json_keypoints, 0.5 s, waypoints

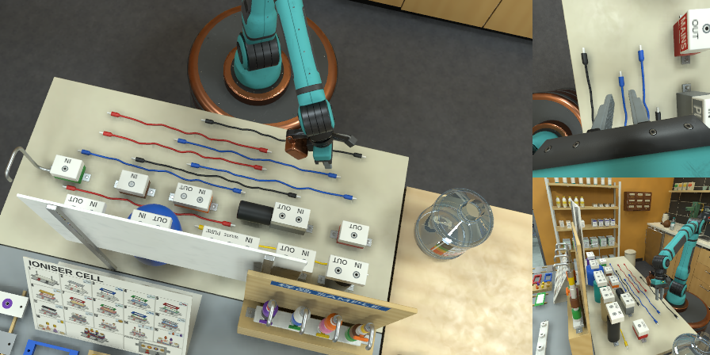R 441 395 878, 3 32 -95, 94 32 13, 27. Base. Camera 1116 418 2494, -32 -10 -94, -43 90 5
{"arm": {"points": [437.5, 356.2, 991.9, 418.7, 387.3, 875.2, 462.3, 402.3, 881.5]}, "base": [0.0, 0.0, 0.000]}

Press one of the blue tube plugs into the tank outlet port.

{"arm": {"points": [455.6, 369.9, 938.8, 422.4, 411.9, 828.9, 467.8, 422.1, 828.9]}, "base": [-1.0, -0.2, 0.000]}
